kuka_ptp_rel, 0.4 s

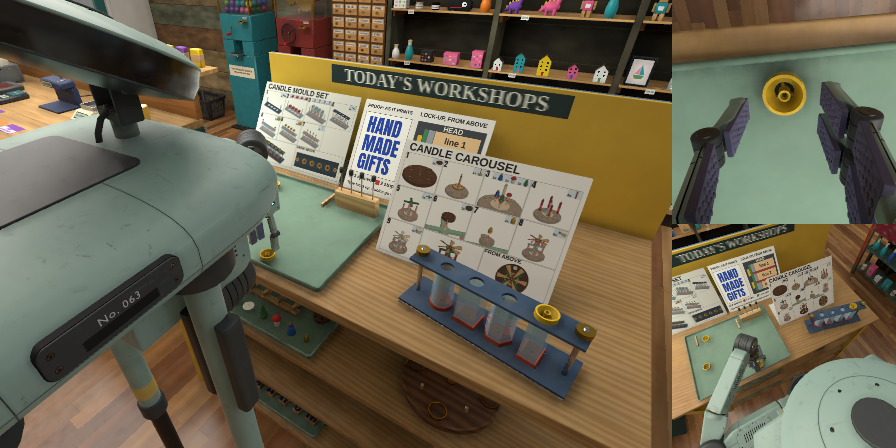R joints -94 99 66 140 66 98 140, 489 104 66, 0 0 -100, 17 99 0, 54. Torso joints 621. Base. Camera -120 -442 652, 72 40 -56, 48 -88 -2

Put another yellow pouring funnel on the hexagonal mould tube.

PTP_REL {A1 -0.14, A2 -0.44, A3 0.75, A4 0.43, A5 0.81, A6 -0.26, A7 -0.03}
